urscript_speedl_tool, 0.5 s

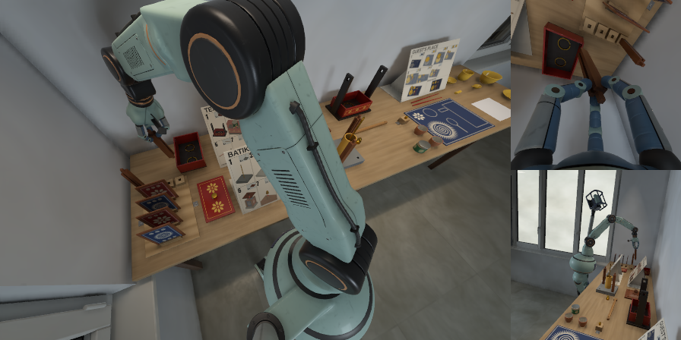R -352 436 429, -30 95 9, -93 -27 -25, 19, tips 0 -15 147, 17 8 151, -17 8 151. Base. Head -32 57. Camera 1550, 0 84 54, 100 0 0

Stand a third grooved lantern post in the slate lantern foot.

speedl(in_tool([-0.073, -0.231, -0.122, 0.14, -0.27, 0.45]), a=5)
rq_move(247)
set_thumb([0.000, 0.000, 0.000])
set_index([0.000, 0.000, 0.000])
set_middle([0.000, 0.000, 0.000])
set_base([0.000, 0.000, 0.000])
set_head([0.00, 0.00])
